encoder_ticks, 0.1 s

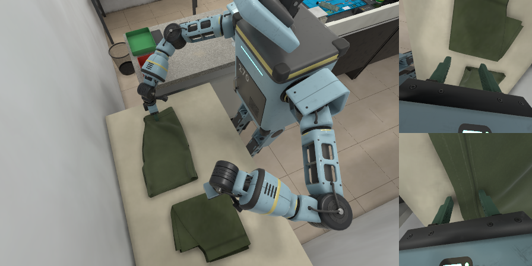R joints 83 31 -108 68 -90 59 38, 520 -238 15, 1 7 -100, 1 100 7, 55. L joints 71 68 -56 115 86 -102 -47, 383 367 262, 0 -1 -100, 100 0 0, 60. Torso joints 515. Base. Camera 493 512 1041, -15 -46 -88, -93 36 -3
2991,2404,822,2823,1023,2718,2485,55,2858,2827,1416,3356,3021,889,1511,60,515,0,0,2048

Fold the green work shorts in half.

2990,2400,818,2821,1014,2715,2493,41,2860,2826,1417,3356,3021,888,1512,60,515,0,0,2048
